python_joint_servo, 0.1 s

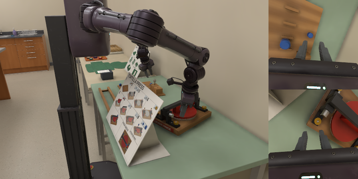R joints 82 61 -107 92 -63 10 141, 448 -292 958, -8 25 -97, 35 92 21, 31. L joints 62 73 -94 105 -51 -37 46, 443 401 926, 30 25 -92, 87 32 37, 31. Torso joints 878. Base. Camera 118 -1068 1396, 13 92 -37, 99 -14 -2
right.servo_j([1.433, 1.061, -1.862, 1.611, -1.101, 0.173, 2.460])
right.gripper.move(0.031)
left.servo_j([1.084, 1.278, -1.648, 1.837, -0.891, -0.638, 0.795])
left.gripper.move(0.031)
torso.move(0.878)
base.move(0.000, 0.000, 0.000)

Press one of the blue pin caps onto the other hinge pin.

right.servo_j([1.502, 1.030, -1.911, 1.654, -1.152, 0.030, 2.354])
left.servo_j([1.077, 1.283, -1.724, 1.883, -0.760, -0.768, 0.459])
torso.move(0.876)
